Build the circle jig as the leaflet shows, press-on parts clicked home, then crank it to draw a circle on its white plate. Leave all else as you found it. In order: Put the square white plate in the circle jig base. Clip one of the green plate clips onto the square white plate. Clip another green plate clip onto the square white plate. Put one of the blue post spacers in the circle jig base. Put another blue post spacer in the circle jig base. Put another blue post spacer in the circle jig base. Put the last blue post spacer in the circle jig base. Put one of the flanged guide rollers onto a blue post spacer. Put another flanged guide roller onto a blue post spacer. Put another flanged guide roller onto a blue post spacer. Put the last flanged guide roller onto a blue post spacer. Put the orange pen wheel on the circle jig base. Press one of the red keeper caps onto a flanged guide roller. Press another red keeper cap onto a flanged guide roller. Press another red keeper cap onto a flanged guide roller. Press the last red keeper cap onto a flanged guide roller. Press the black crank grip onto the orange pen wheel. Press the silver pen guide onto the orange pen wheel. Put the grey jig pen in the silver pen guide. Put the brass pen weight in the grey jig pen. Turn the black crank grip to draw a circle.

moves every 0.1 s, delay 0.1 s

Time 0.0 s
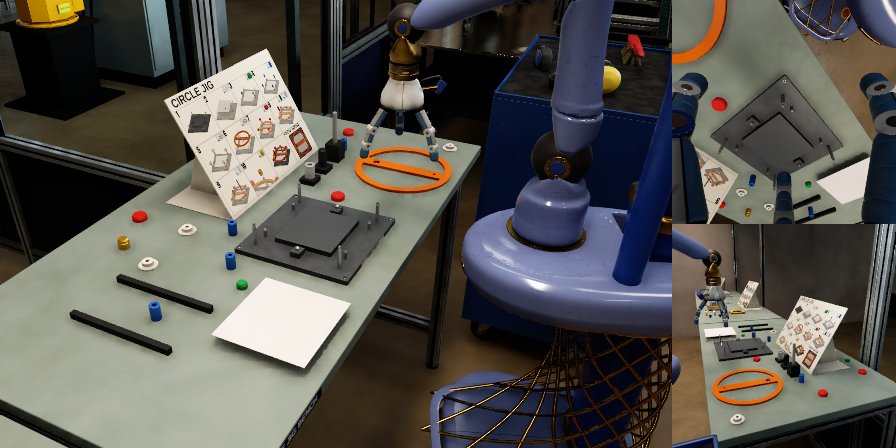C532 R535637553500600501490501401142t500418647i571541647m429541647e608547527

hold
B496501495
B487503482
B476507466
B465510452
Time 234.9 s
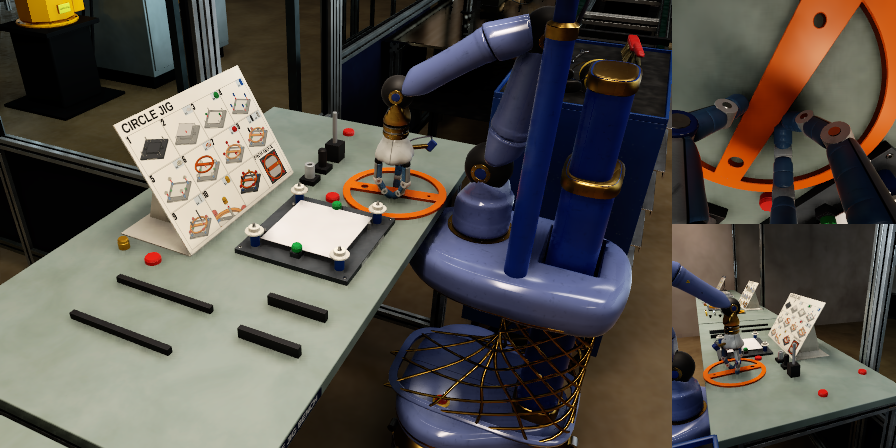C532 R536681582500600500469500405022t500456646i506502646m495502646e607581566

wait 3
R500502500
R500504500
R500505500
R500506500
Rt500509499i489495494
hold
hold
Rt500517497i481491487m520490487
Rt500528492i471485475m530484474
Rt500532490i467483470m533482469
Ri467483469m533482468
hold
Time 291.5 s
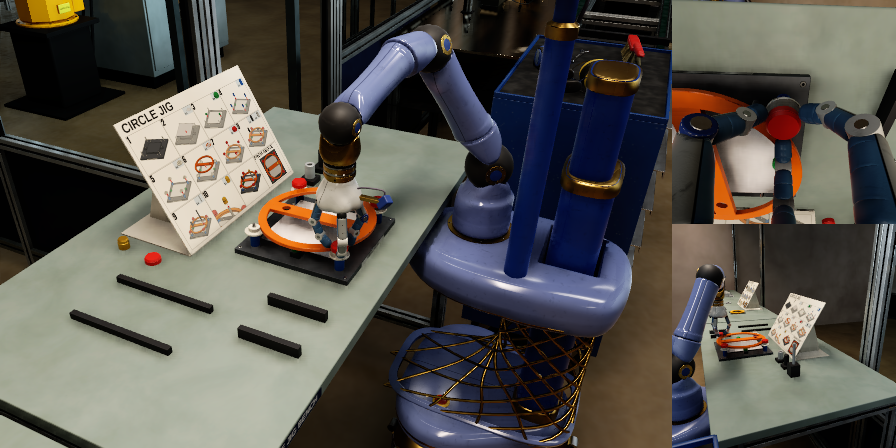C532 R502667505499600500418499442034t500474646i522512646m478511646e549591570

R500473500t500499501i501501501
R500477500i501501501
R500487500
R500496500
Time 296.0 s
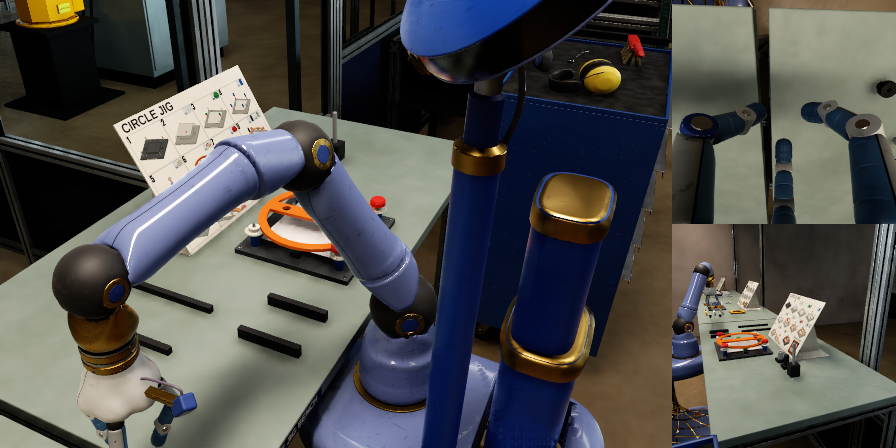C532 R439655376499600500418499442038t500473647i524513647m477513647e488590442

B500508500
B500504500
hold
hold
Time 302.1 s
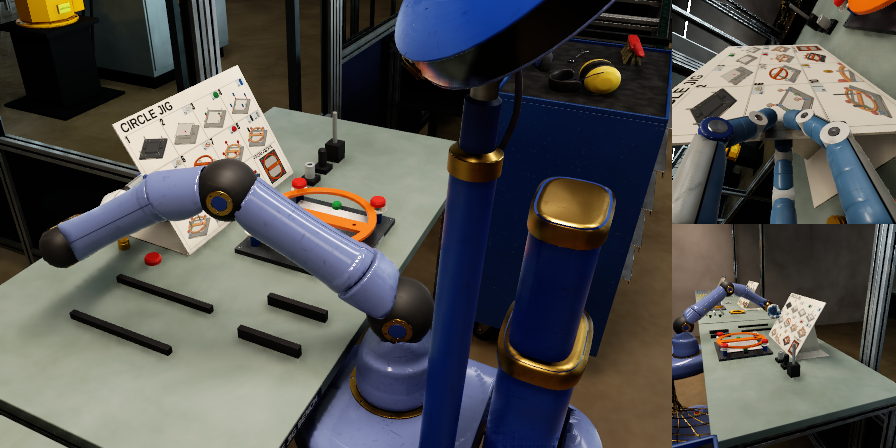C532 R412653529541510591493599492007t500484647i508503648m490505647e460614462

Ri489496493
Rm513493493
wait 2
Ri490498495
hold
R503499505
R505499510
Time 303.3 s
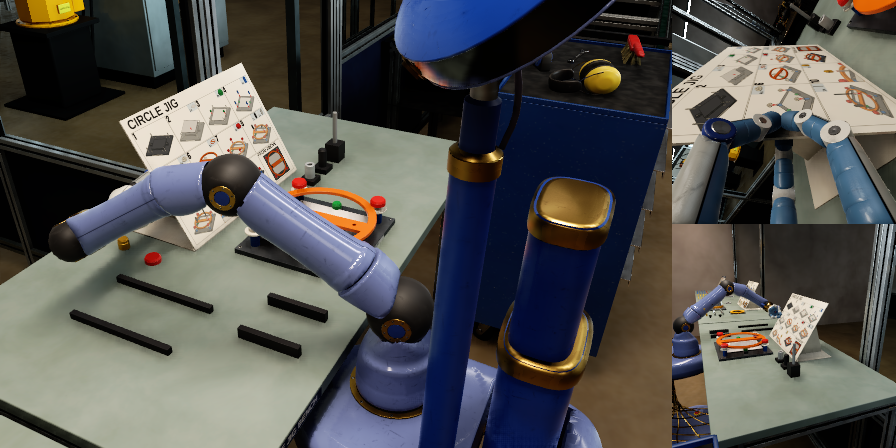C532 R415653534541510591494599492002t500489645i506501645m492504647e462613464

R510499521
R511500520500499500500
R511500520
R510499520i489499495m513492492
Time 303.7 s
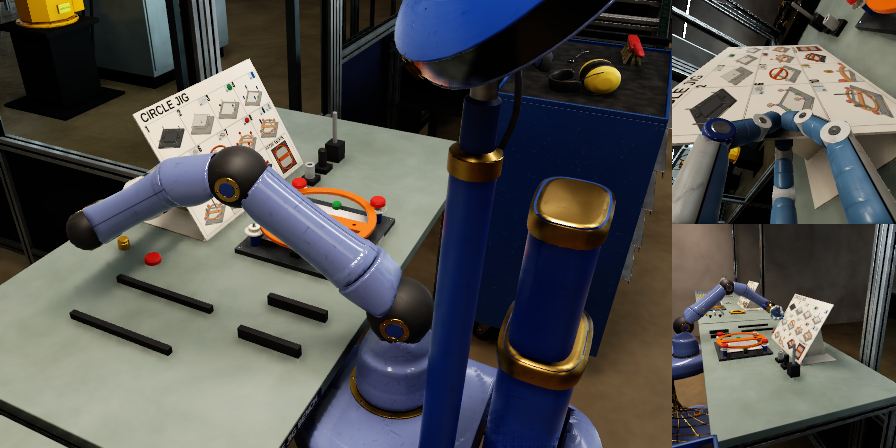C532 R419653543541510591494599492002t500489645i506501645m492504647e464611467

R510499521
R510499521
R510500520500499500500
R510500520
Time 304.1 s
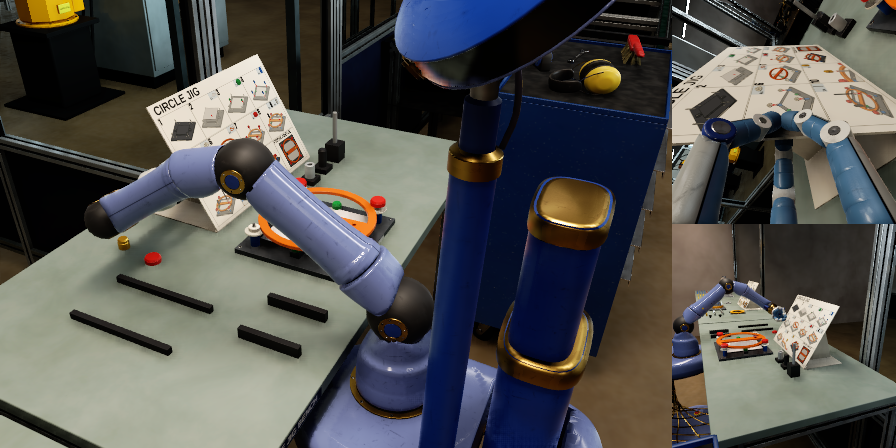C532 R424652553541510591494599492001t500489645i506501646m492504647e466609471

R509499518
R508499516
R507499514
R506499511
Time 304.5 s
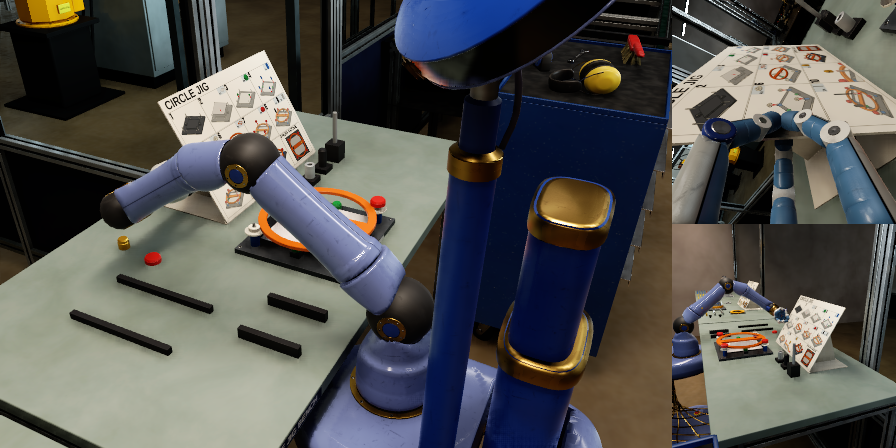C532 R428653561540510591494599492001t500489645i506501646m492504647e468609474

R504500506
R501500502i489500495
R500499500
hold
hold
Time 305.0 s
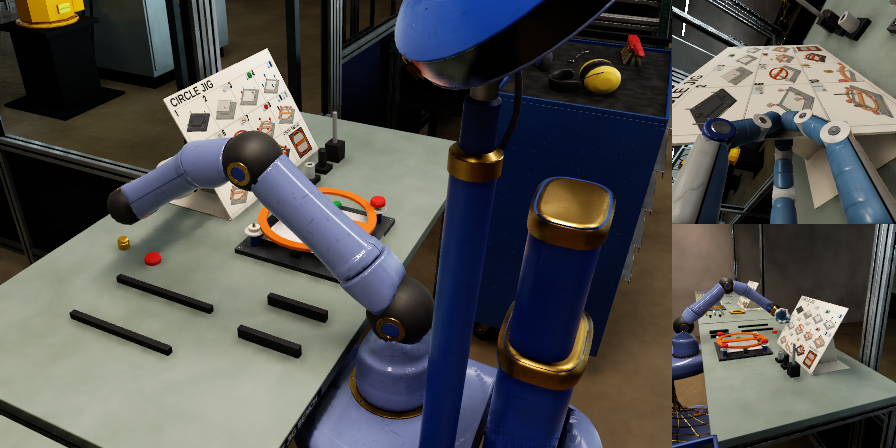C532 R429652564540510591494599492001t500489645i506501646m492504647e469608475

hold
hold
R500499499
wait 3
Rt500502499i494500498m507496496
Rt500499500i499500500m501500500
Ri501500500m499500500
R500500500t500498500i501501500m499500500
Rt500498500i502501499m498500499
Rt500497500i502502499m498501499
Rt500491501i512508500m490506499
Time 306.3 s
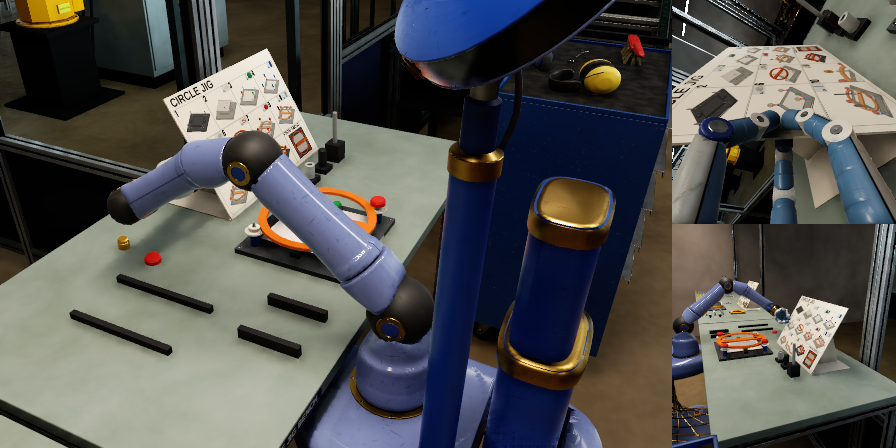C532 R429652564540510591494599492006t500487645i508502646m490506647e469608475

Rt500489501i513510501m489507500
Ri510508501m491505500
Rt500497501i505505501
hold
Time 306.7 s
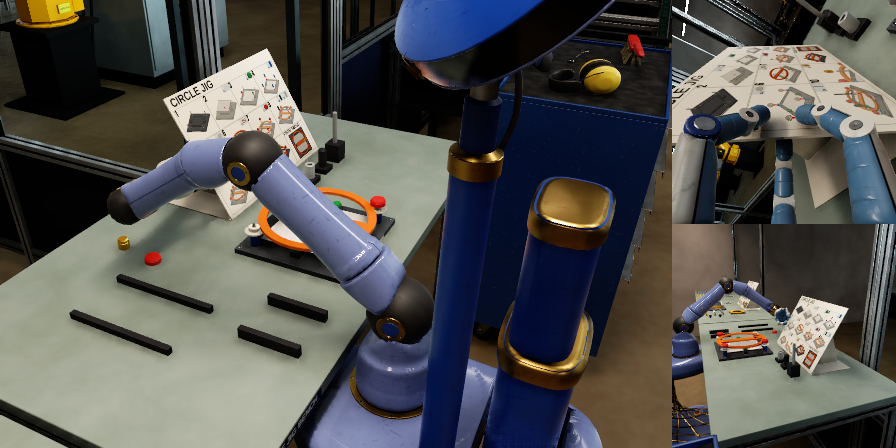C532 R429652564540510591494599492030t500476646i520510646m480512647e469608475

hold
R498499495
R494498487t500499500
R491497481
R489497477
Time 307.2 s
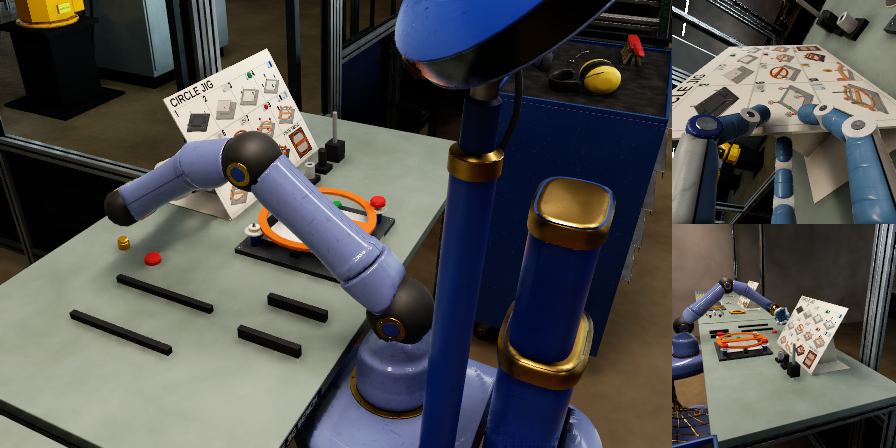C532 R428652561540510591494599492031t500477647i520512647m479512647e468608473

R491498480
R496499491500500500500
hold
hold
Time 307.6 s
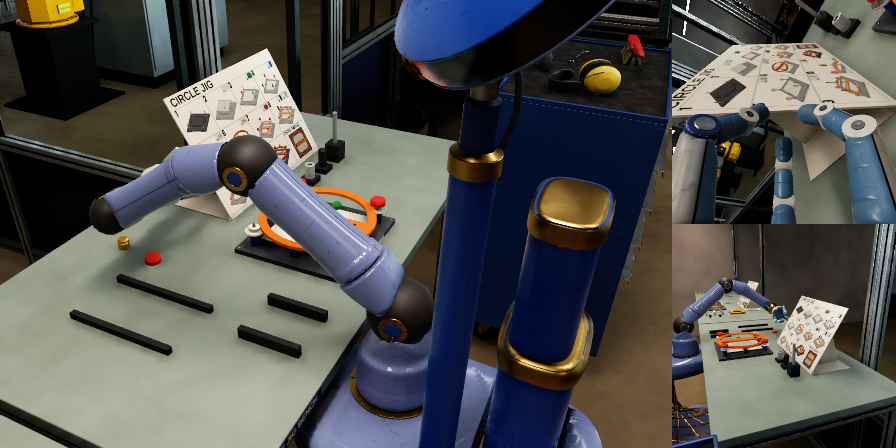C532 R424651553539510591494599492032t500476647i520512647m479512647e467608470

R500500500
R498502495495500502500t500495500i505503500m495503500e504497503
R494506486486500506500t500494500
R492508480479500509500t500495500i505503500
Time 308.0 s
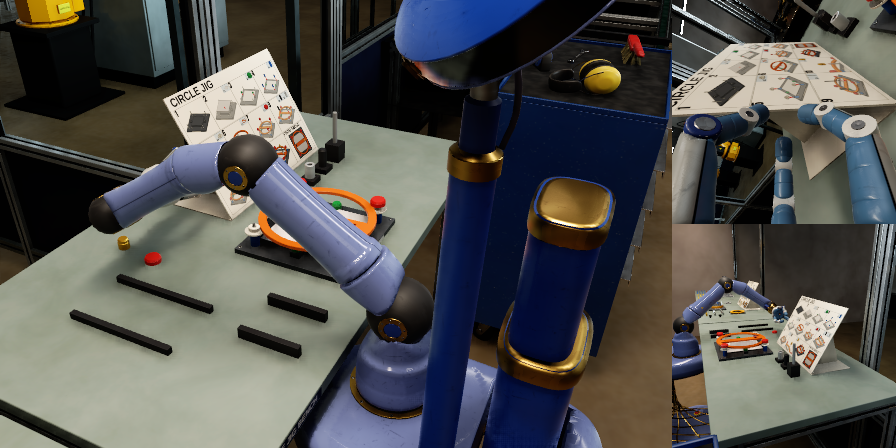C532 R424652553539513591492599489034t500475647i521512647m478512647e468608471

R491510476474500510500
R490512474472500511500
R489512474472500512500
R489512474471500512500
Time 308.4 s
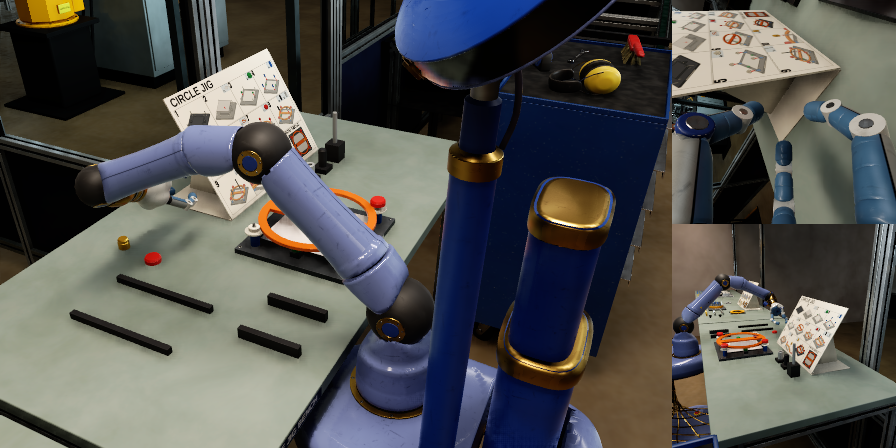C532 R420657542534550580478587455044t500470647i526515647m474515647e473603472

R490513475470500512500
R490513475470500512500
R490513475471500512500
R491514476472500512500
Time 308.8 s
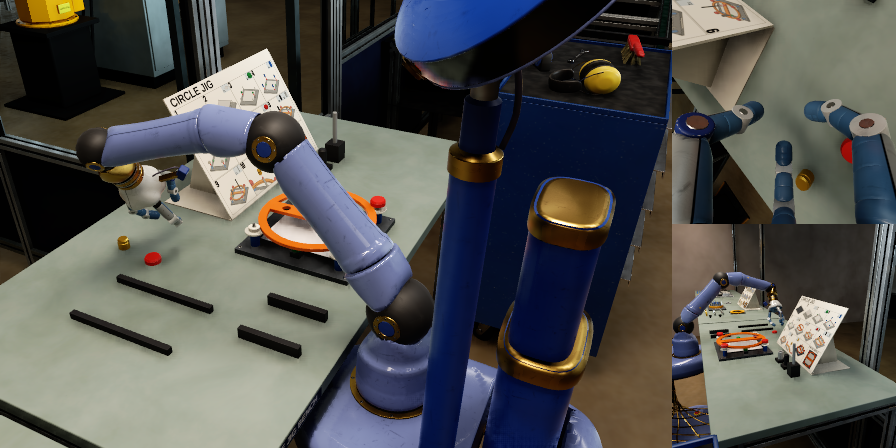C532 R414664530522584550465555424044t500470647i526515647m474515647e478600476

R491513477472500512500
R492511480475499511500
R493510483479500509500
R495508488485500506500
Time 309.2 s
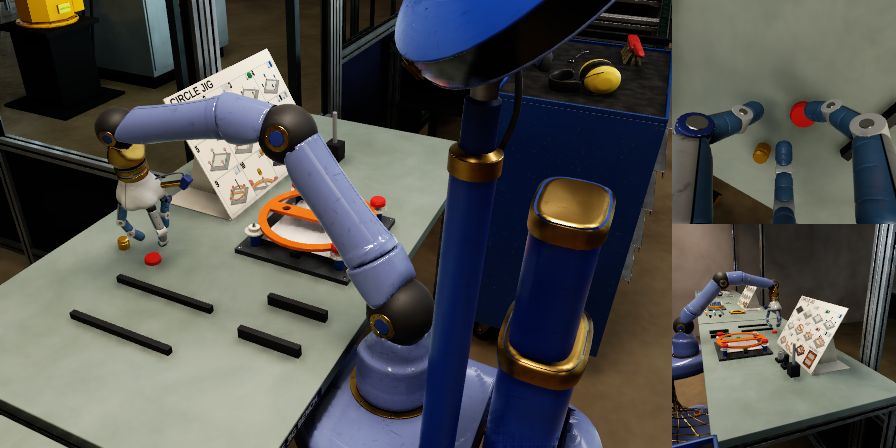C532 R410670519505599514460515409044t500470647i526515647m474515647e483600484

R498504495493500503500
hold
R501500500499500500500
hold
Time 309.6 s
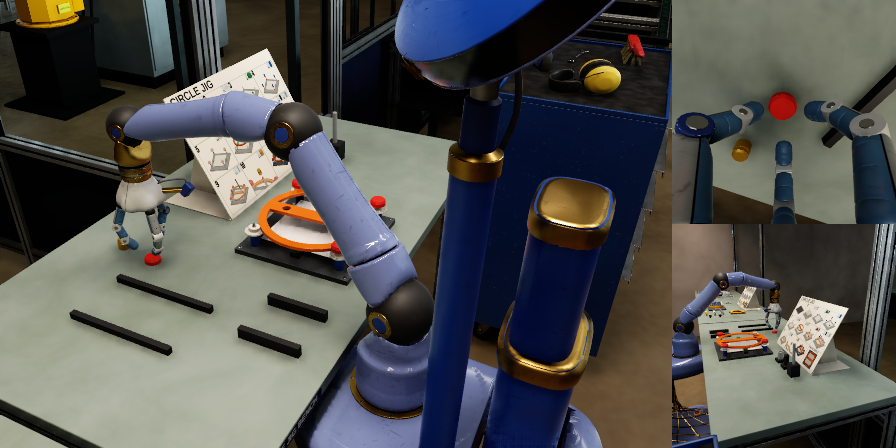C532 R408672515500600501460501409044t500470647i526515647m474515647e484601487

hold
hold
hold
R500501501
hold
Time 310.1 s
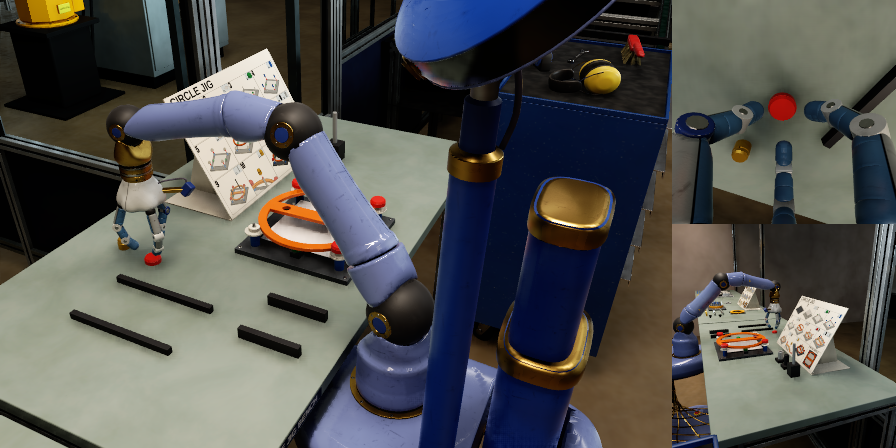C532 R408672515500600500460500408044t500470647i526515647m474515647e484601487

hold
hold
R500510500
R500520500
R500521500
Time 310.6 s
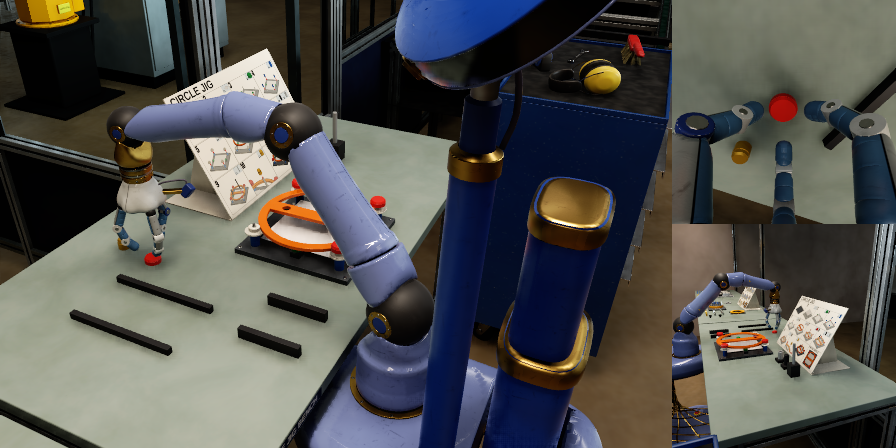C532 R408674515500600500460500408044t500470647i526515647m474515647e484602487

R500516500
R500509500
hold
Rt500505500i496498500m504498500
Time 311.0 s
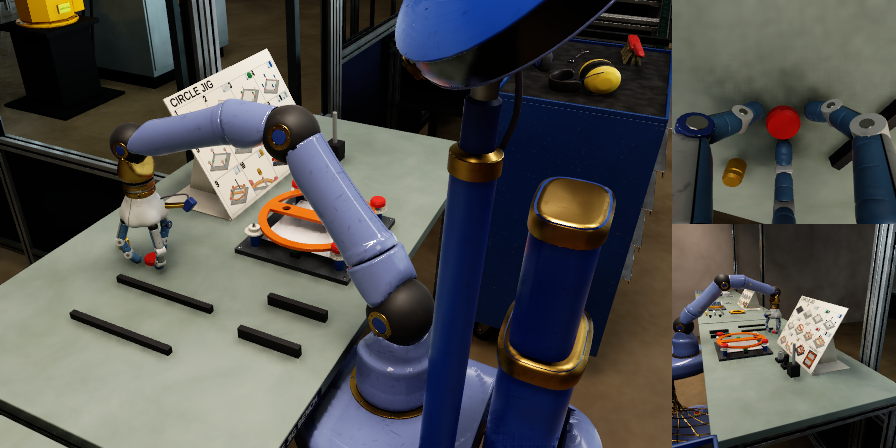C532 R408681515500600500460500408044t500470647i526515646m474515646e483603488

hold
Rt500505500
Rt500505500i496498500m504498500
Rt500505500i496498500m504498500
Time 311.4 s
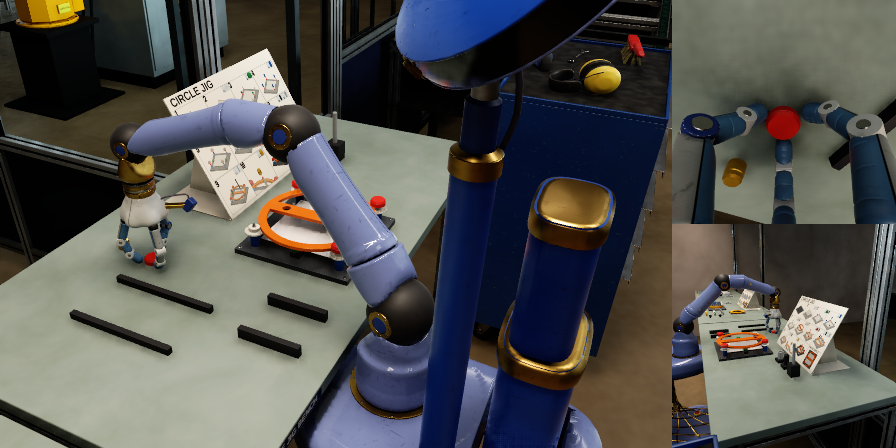C532 R408681515500600501460500408037t500474647i523513646m477513646e483603488

R500502500t500505500i496498500
Rt500505500i496498500m504498500
Rt500502499i498499499m502499499
Rt500505498i493496497m507495497
Rt500509495i488493494m512492494
Rt500511495i487492493m513492493
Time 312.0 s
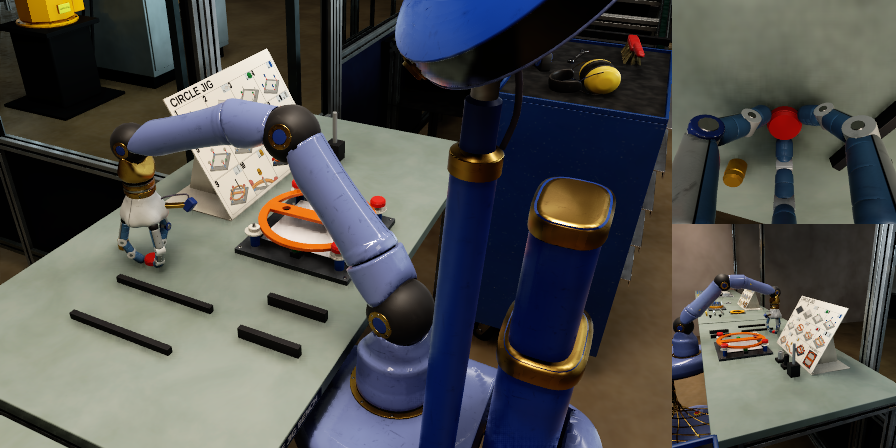C532 R408681516500600501460501408029t500478646i519512646m480512646e483603488

Ri488492494
Rm513493494
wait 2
R503493500
R507484501
R516478503
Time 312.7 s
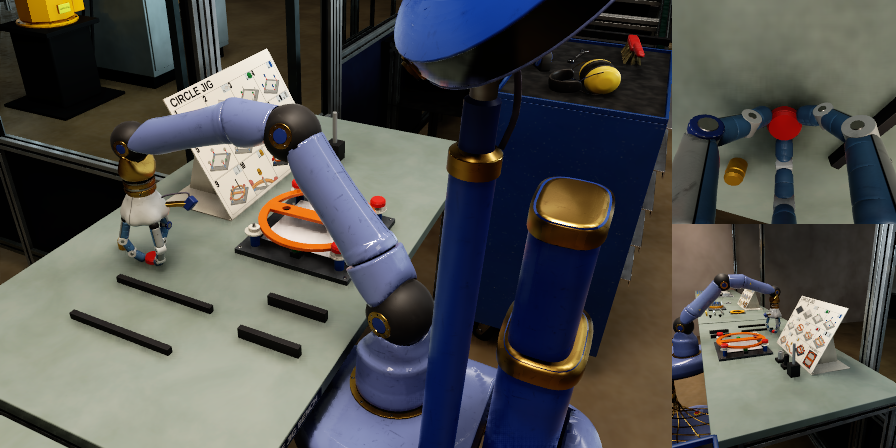C532 R409680516500600501460501408028t500479646i519511646m481511646e484602488

R525477505
R533476507
R539476509
R543480509
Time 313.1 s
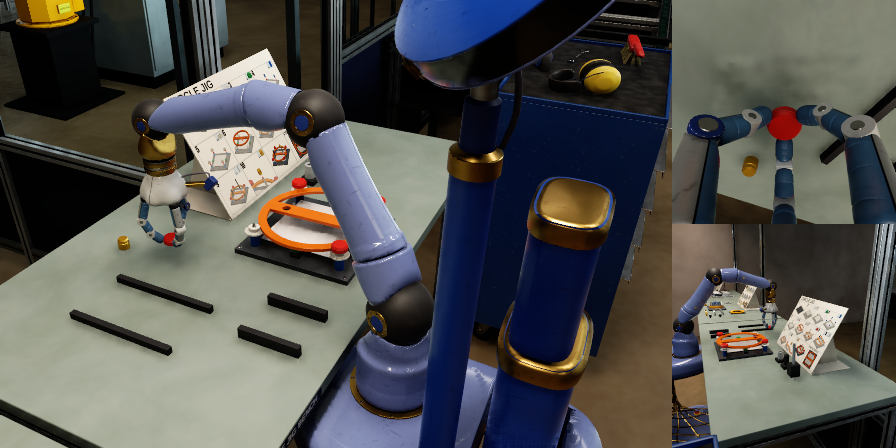C532 R419670518500600501460501408028t500479646i519511646m481511646e493595485

R546485510
R547491511
R547496511
R544499511500499500500
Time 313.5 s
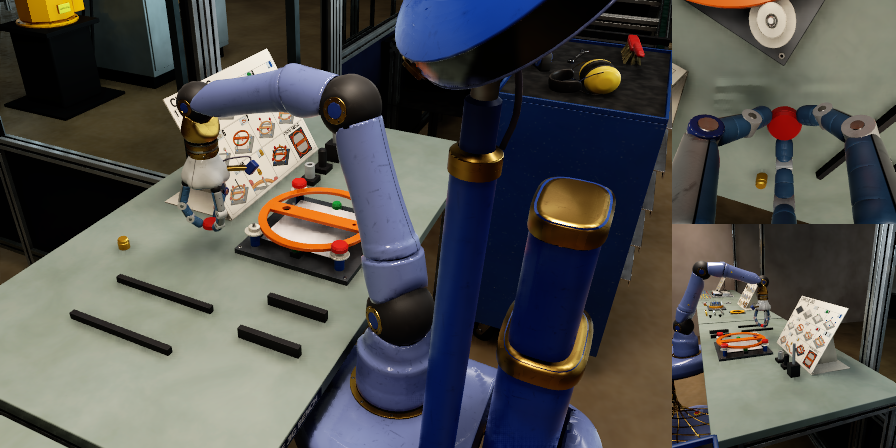C532 R442664522499600501460501408028t500479646i519511646m481511646e507587478

R538499509
R531499507i487494494
R524500506
R514500503
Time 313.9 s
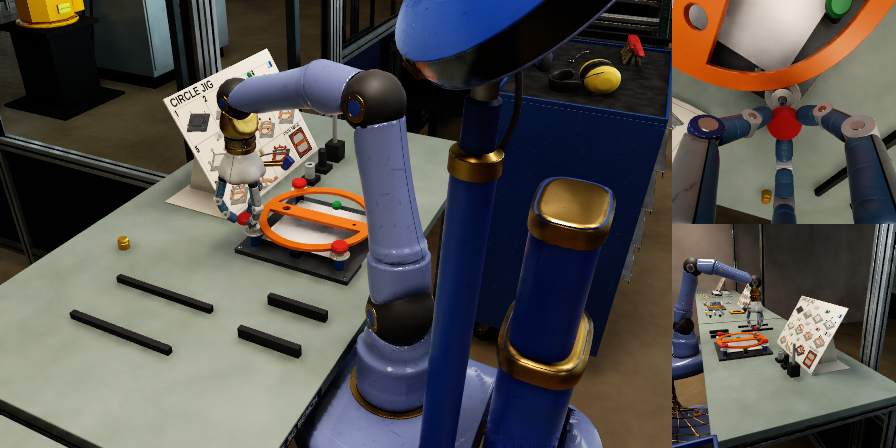C532 R457663526499600501461500408028t500479646i519511646m481511646e515583471

hold
R500500500
R500500501500500499500
R500500500
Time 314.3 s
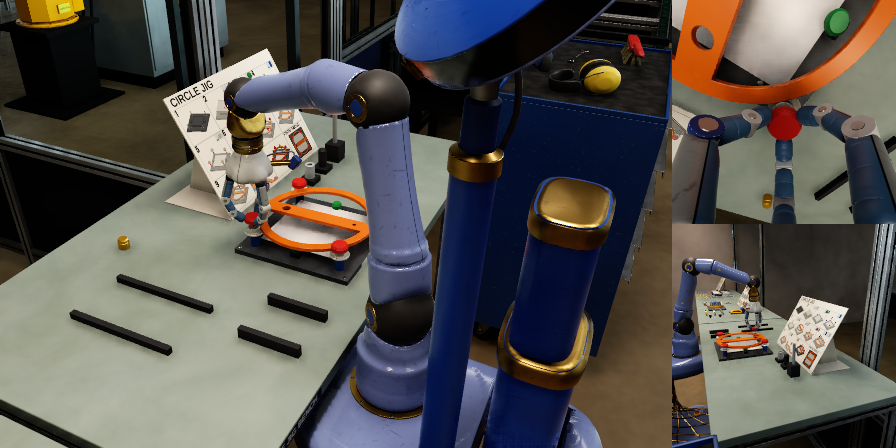C532 R460664526499600501461501408028t500479646i519511646m481511646e516582470

hold
R501501500
R502503501
R501504501
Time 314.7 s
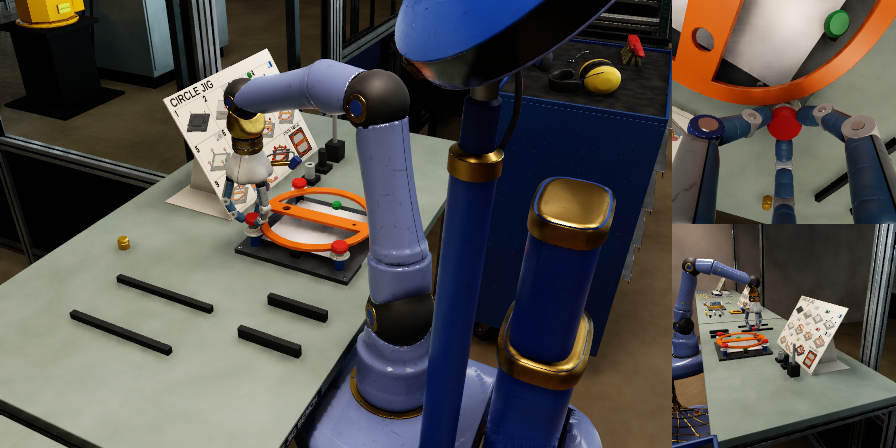C532 R460664526500600501461501408028t500479646i519511646m481511646e516582471

R500504500
R500504500
R500504500
hold
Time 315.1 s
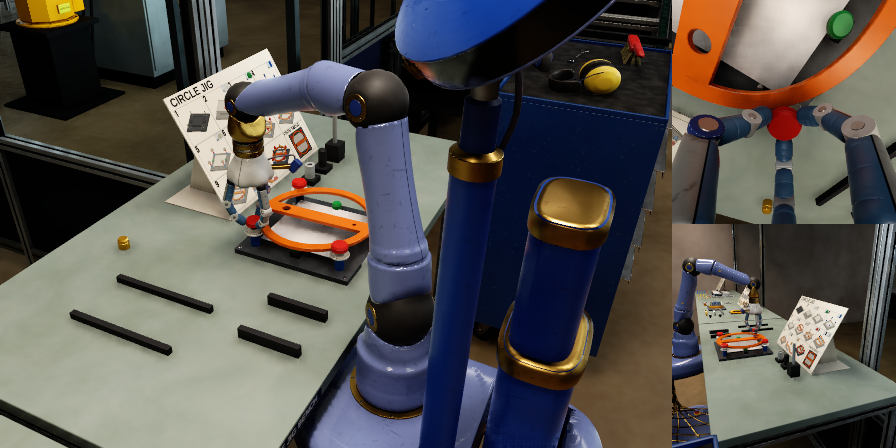C532 R460666527500600501461501408028t500479646i519511646m481511646e516582471

hold
R501500500
hold
R500500500t500512495i486491493m515491493
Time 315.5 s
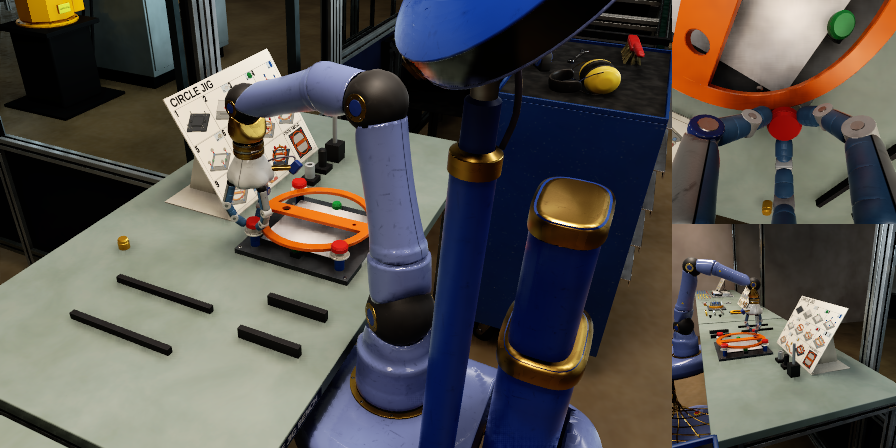C532 R460666527500600501461501408028t500479646i519511646m481511646e516583471

R500502500t500516493i480488489m521488489
R500504500t500517492i479488488m521488488
R500505500m522488488
R500507500
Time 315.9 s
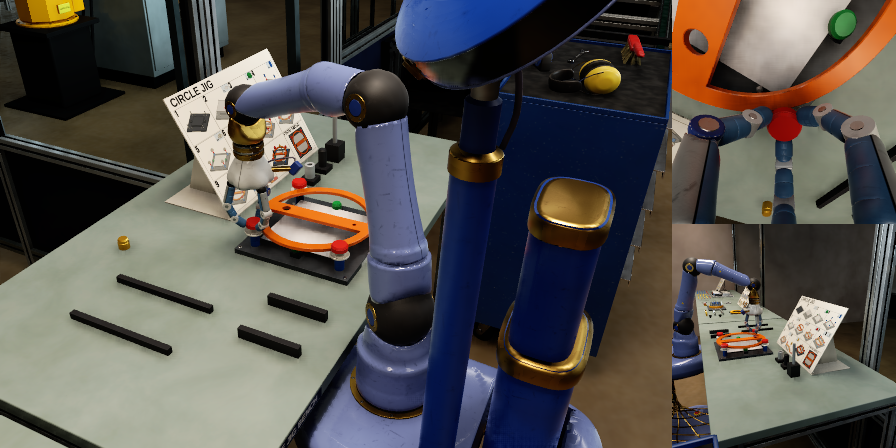C532 R460667527500600501461501408027t500479646i518511645m481511645e516583471

hold
hold
R500503500t500514494i482489491m519489490
R501500500t500511496i486491494m516491493
R501499500t500509497i489492495m513493495
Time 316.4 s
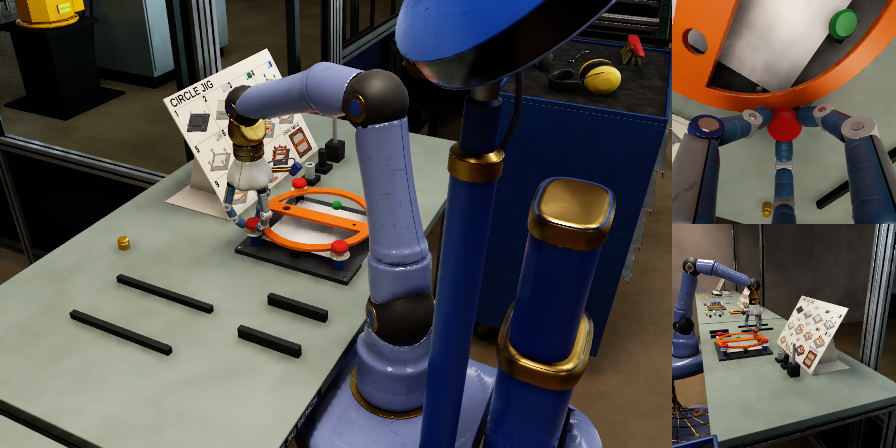C532 R460667527500600501461501408027t500479646i518511645m481511645e516583471

R500499500t500508497i490494496m511494495
R500499500t500507497i492494496m510495495
Rt500506498i493495497m509496496
hold
Rt500505498i494496497m508496497
Rt500504498i495497498m506497498
Rt500501499i498499499m502499499
Rt500499500i501500500m499500500
Rt500499500i501500500m499501500
Rt500498500i502501500m499501500
Rt500498500i502501500m498501500
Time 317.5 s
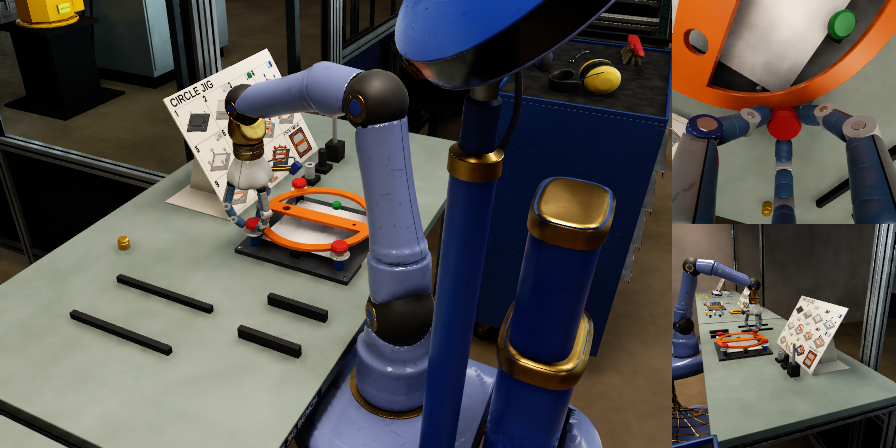C532 R460667527500600501461501408032t500477646i520512646m478512646e516583471

Rt500498500i502501500m498501500
Rt500498500
R500498500t500498500
R500487500t500498500i501500500
R500476500i501500500
R500474500i501500500
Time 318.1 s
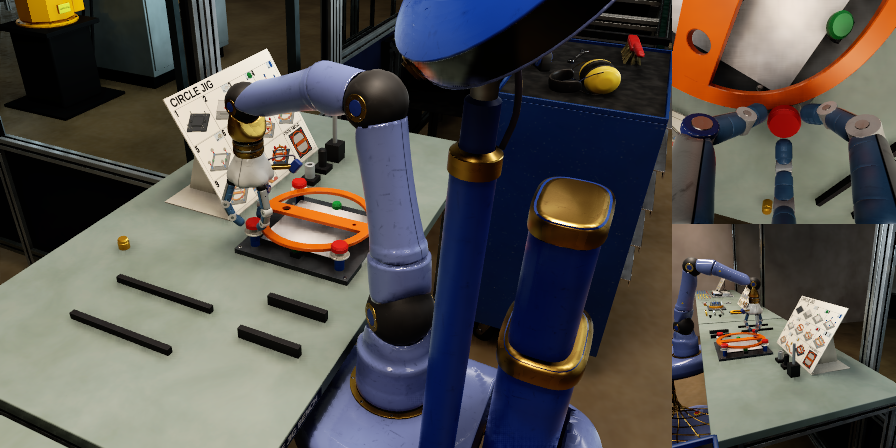C532 R460664527500600501461501408037t500473646i522513646m477513646e516582471

R500477501
R500486500
R500496500
hold
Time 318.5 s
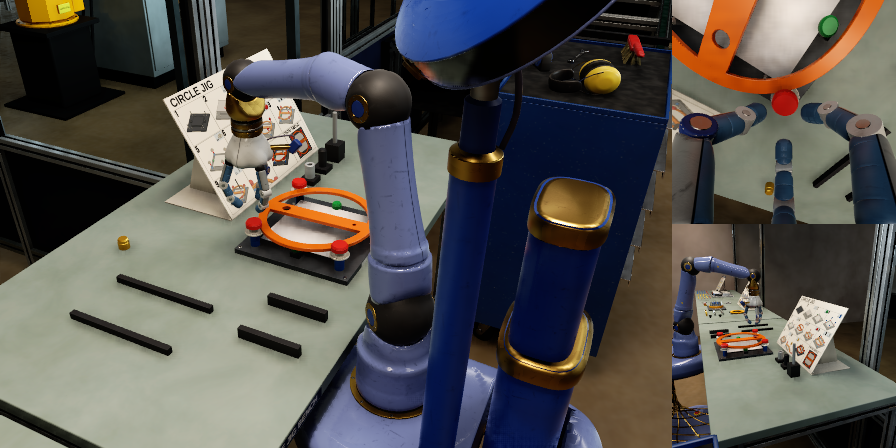C532 R460655527500600501461501408038t500473646i523513646m476513646e517582469

Ri501500500
hold
B500496500
B500489500
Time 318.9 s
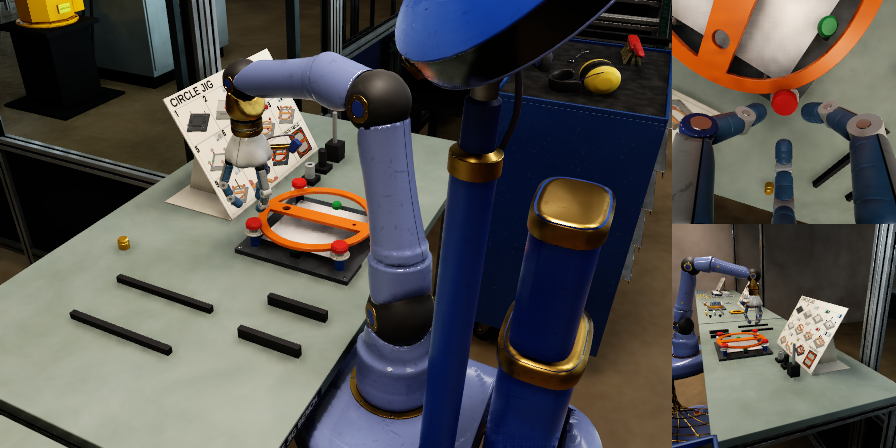C532 R460655527500600501461501408038t500473646i524513646m476513646e517582469

R501500501 B500481500
B500474500
B500468500
B500461500
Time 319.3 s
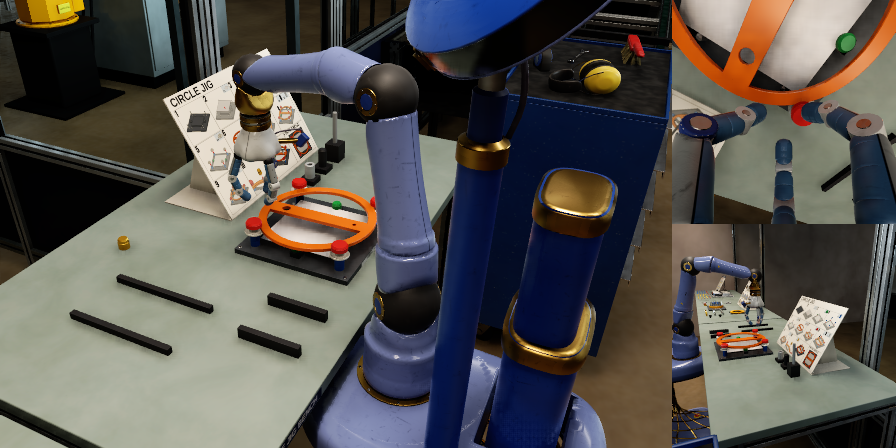C532 R464655535500600501461501408038t500473646i524513646m476513646e520582476

B500455500
B500451500
B500447500
B500444500
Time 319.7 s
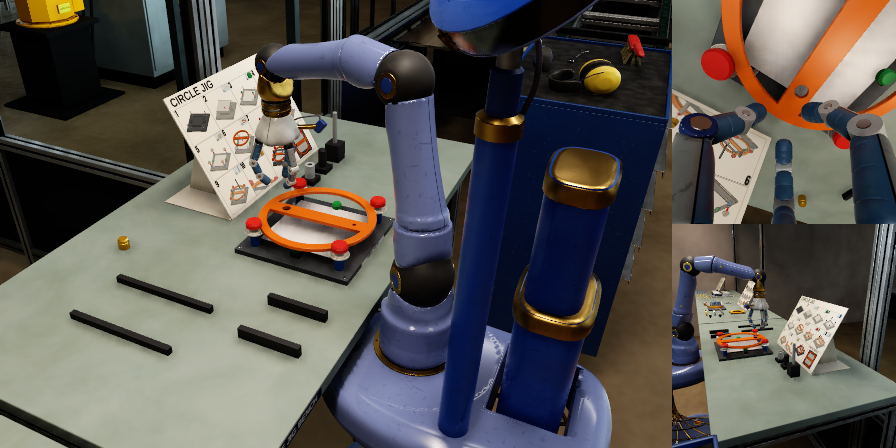C532 R473655553500600501461501408038t500473646i524513646m476513646e529582493

B500443500
B500443500
B500443501
B500445501
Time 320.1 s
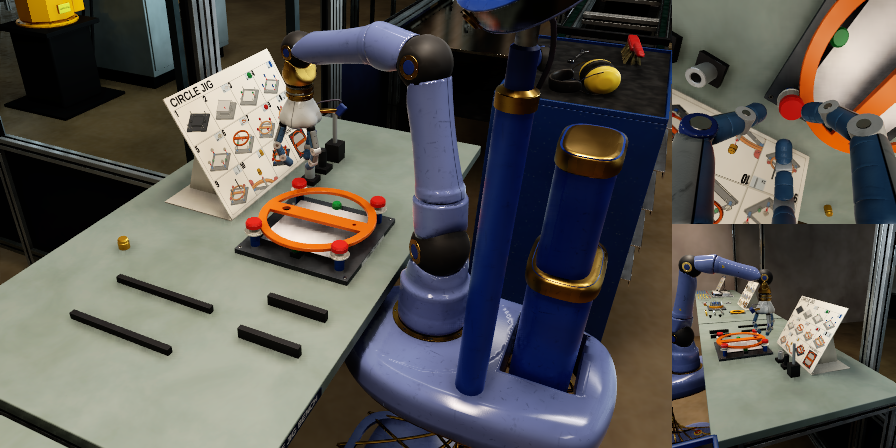C532 R484655576500600501461501408038t500473646i524513646m476513646e540582515

B500449500
B500452500
B500457500
B500463500
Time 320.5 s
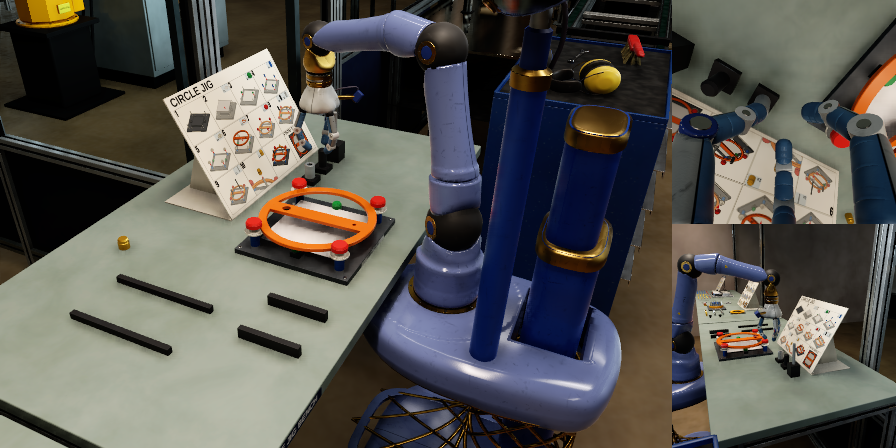C532 R494655596500600501461501408038t500473646i524513646m476513646e550582536

B500470500
B500477500
B500484500
B500491500
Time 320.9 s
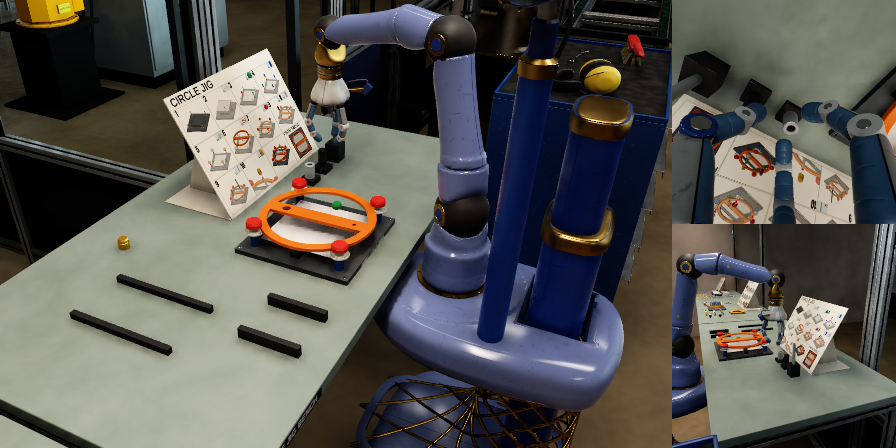C532 R500655607500600501461501408038t500473646i524513646m476513646e556582549

hold
hold
R499500501500499500500
R494500509500494500500t500501500i499500500m501499500
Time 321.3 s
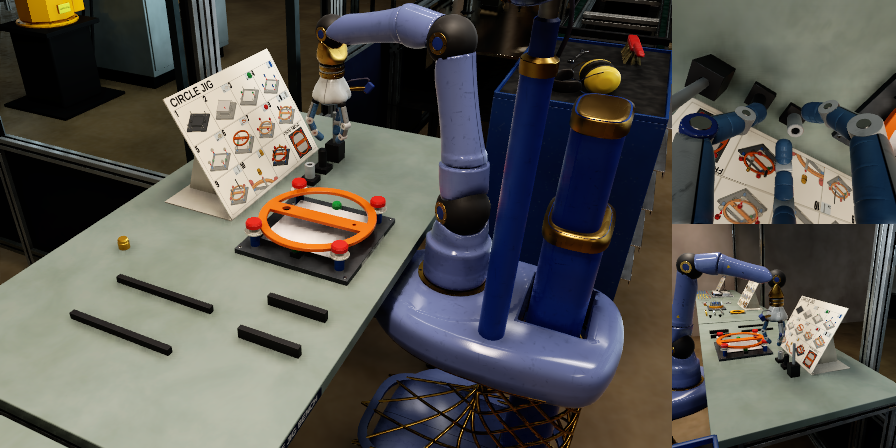C532 R500655608500600501461501408038t500473646i524513646m476513646e557582551

R489501516500488500500t500504499i494497498m506497498
R486505520500485500500t500501500i499500500m501500500
R487509520500484500500t500503499i496498499m504498499
R491513514500486500500t500500501i501501501m499501501
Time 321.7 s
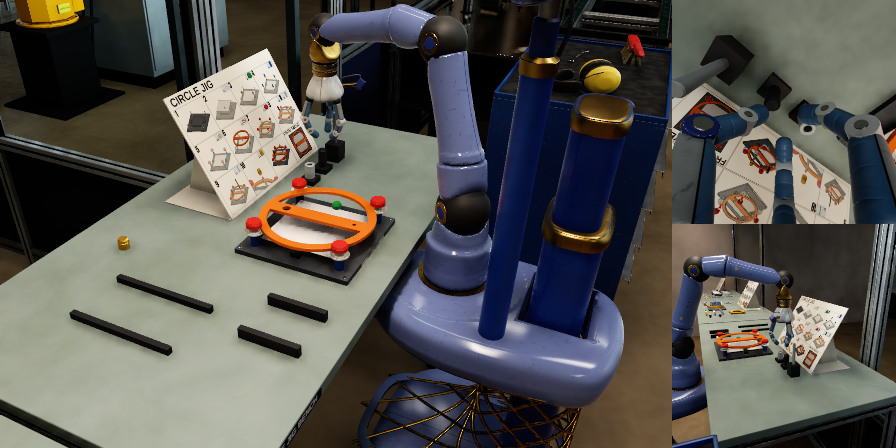C532 R495656615500600500478500402033t500475646i521512645m479512646e554584558

R495514507500489501500t500502500i498499500m502499500
R499509502501493501500t500504499i495497498m505497498
Rt500499501i501500501m499501501
R500500500500500500500t500498501i502501501
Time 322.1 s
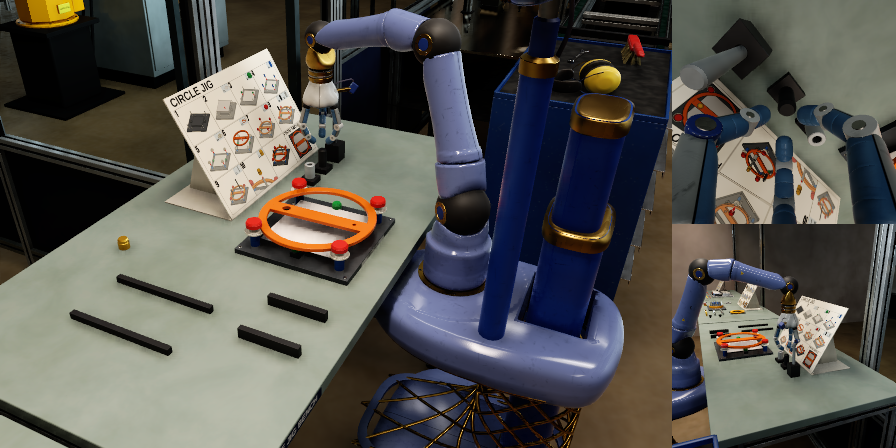C532 R493661618500600501493501400027t500478646i518511645m482511645e552587563

R500500500t500497501
R500502500
R501511498m499500500
R502522498
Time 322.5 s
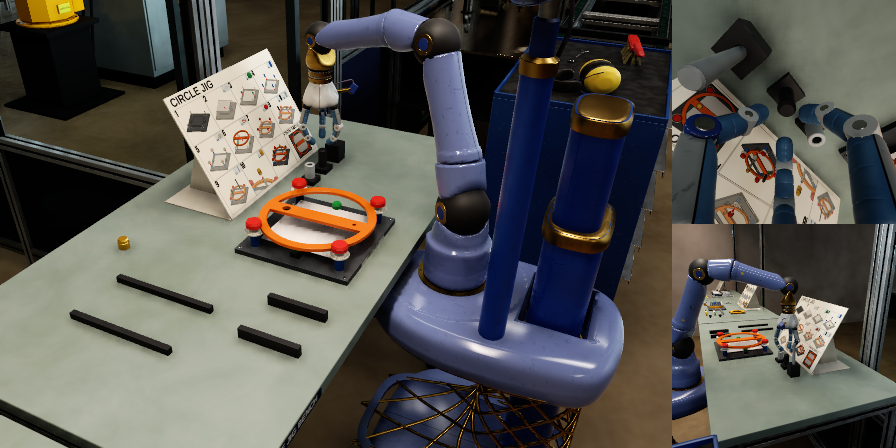C532 R493662618500600500492500400033t500475647i521512646m479513647e552587563

R502524499
R501520499
R500511499
R500503500
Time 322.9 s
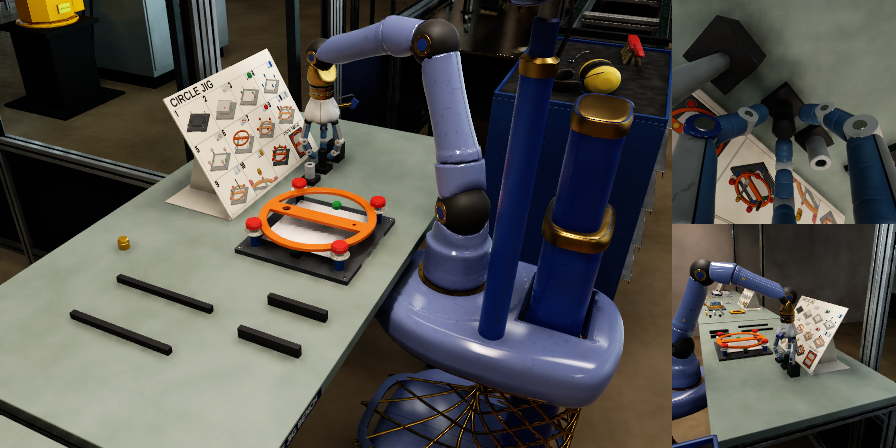C532 R494672618500600500492500400034t500475647i521512646m478512647e552587564

hold
Rt500503500i498499500m503498500
Rt500505500i496498500m505497500
Rt500505500
Rt500505500i496498500m505497500
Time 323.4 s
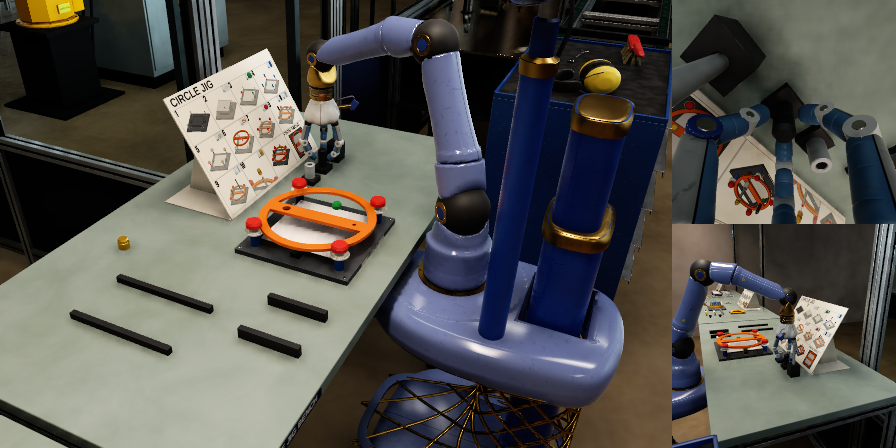C532 R494672618500600500492500400030t500477647i520512646m480511647e552587564

Rt500505500i496498500m505497500
Rt500505500i496498500m505497500
Rt500505500i496498500m505497500
Rt500503499i498498499m504498498
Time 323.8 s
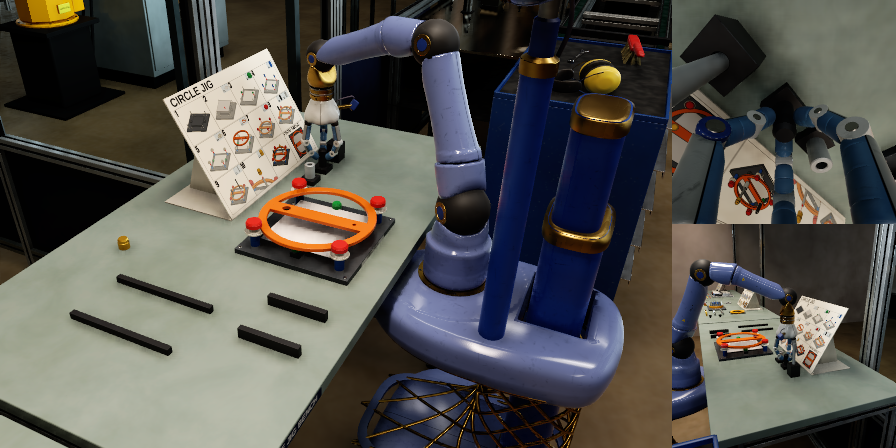C532 R494672618500600500492500400020t500482647i516510647m485509647e552587564

Rt500507496i491495495m510494494
Rt500512493i485491491m516491490
Rt500514493i484491490m517490489
Rm516490490
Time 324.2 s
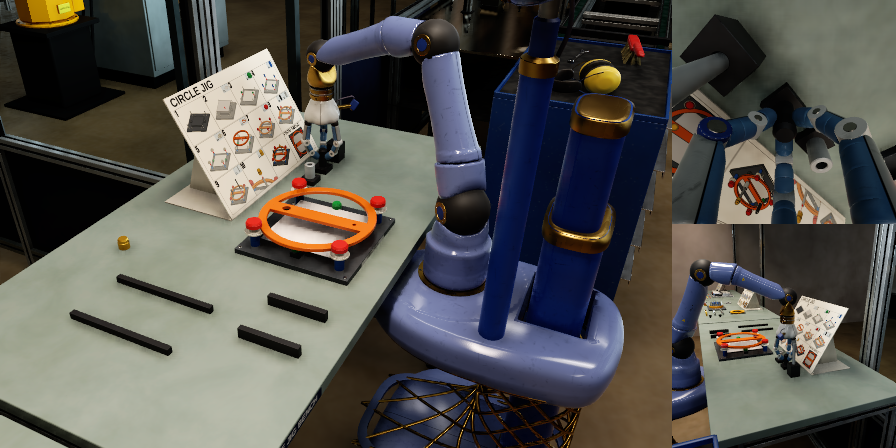C532 R494672618500600500492500400016t500484646i515509646m487508647e552587564

Rt500511495i487492493m514492492
Rt500509496i490494495m511493494
hold
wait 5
R501491497
